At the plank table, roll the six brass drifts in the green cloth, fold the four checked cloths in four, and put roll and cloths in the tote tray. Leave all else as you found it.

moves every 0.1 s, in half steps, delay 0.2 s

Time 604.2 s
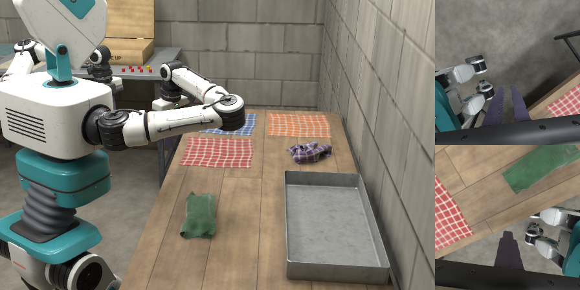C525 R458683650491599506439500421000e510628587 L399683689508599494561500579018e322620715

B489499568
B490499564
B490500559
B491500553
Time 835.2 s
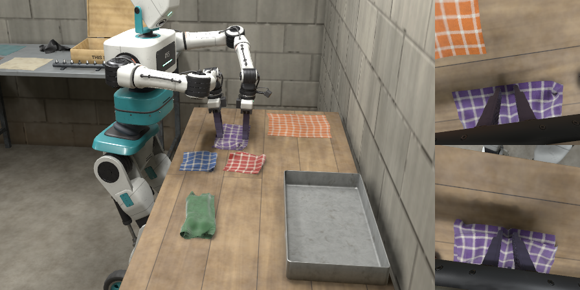C525 R503720757514599499509500600023e483641684 L529720754497600500491500400029e519629824

R500504500500500500497 L500504500500500500497
hold
R500504500500500500497 L500504500500500500497
hold
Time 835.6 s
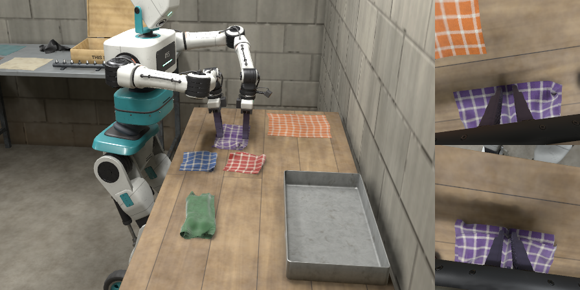C525 R503720757514599499509500600018e483641684 L529720754497600500491500400024e519629825

R500504500500500500497 L500504502500500500497
hold
R500504498500500500497 L500504502500500500497
hold
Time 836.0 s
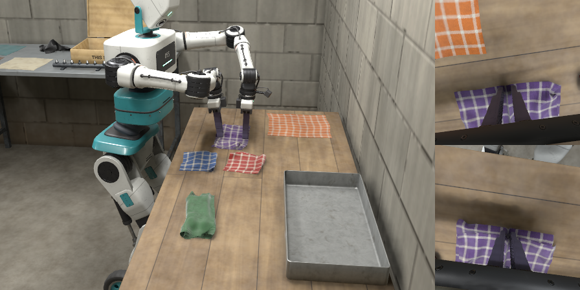C525 R503720757514599499509500600012e483641684 L529720754497600500491500400018e519629825

R500504500500500500497 L500504500502500502497
hold
L500504500500500500497
hold
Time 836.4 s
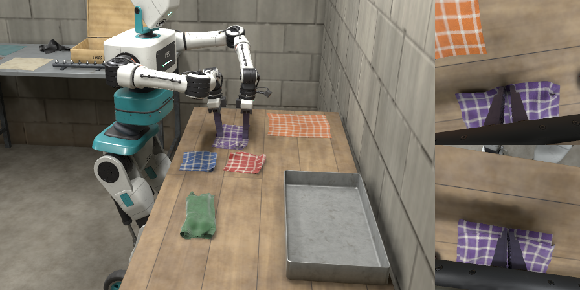C525 R503720757514599499509500600004e483641684 L529720755497600500491500400013e519629824

L500504502500500500497
hold
hold
hold
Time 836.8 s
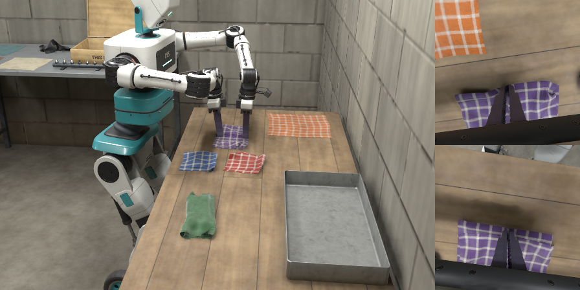C525 R503720757514599499509500600004e483641684 L529720754497600500491500400009e519629824

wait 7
R500502500
hold
hold
hold
hold
L500502502
hold
hold
hold
hold
hold
R500492500 L500492502
R500484500 L500484502500500502500
R500476500 L500474500500500502495
R500470500 L500468500
